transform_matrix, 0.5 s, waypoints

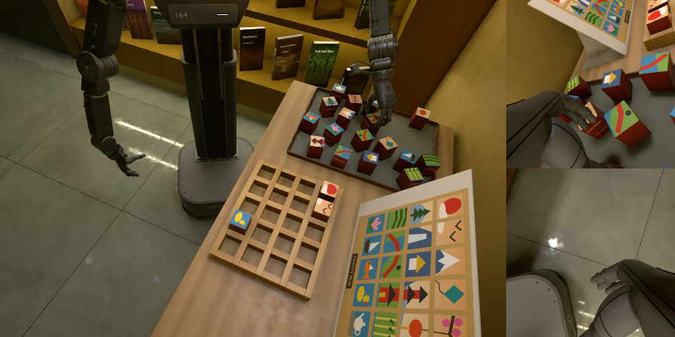R 179 -331 550, -40 68 -61, 43 -45 -78, 81, tips 13 -10 103, 18 89 104, 3 90 105, -11 90 102, -24 88 86. L 359 510 957, 0 -1 -100, -97 -25 0, 51, tips 12 -7 105, 20 -71 105, 5 -71 105, -8 -34 55, -18 -33 50. Base. Camera 992 21 1608, -58 10 -81, 12 99 4
right matrix: 0.811 0.427 -0.401 0.179 0.575 -0.452 0.682 -0.331 0.109 -0.783 -0.612 0.550; gripper: 0.081; thumb: 0.013 -0.010 0.103; index: 0.018 0.089 0.104; middle: 0.003 0.090 0.105; ring: -0.011 0.090 0.102; little: -0.024 0.088 0.086
left matrix: 0.254 -0.967 -0.001 0.359 -0.967 -0.254 -0.008 0.510 0.008 0.003 -1.000 0.957; gripper: 0.051; thumb: 0.012 -0.007 0.105; index: 0.020 -0.071 0.105; middle: 0.005 -0.071 0.105; ring: -0.008 -0.034 0.055; little: -0.018 -0.033 0.050
base: 0.000 0.000 0.000

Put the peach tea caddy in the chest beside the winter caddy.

right matrix: 0.811 0.426 -0.402 0.179 0.575 -0.451 0.682 -0.331 0.109 -0.784 -0.611 0.549
left matrix: 0.132 -0.991 0.002 0.323 -0.991 -0.132 0.001 0.543 -0.001 -0.002 -1.000 0.941; gripper: 0.052
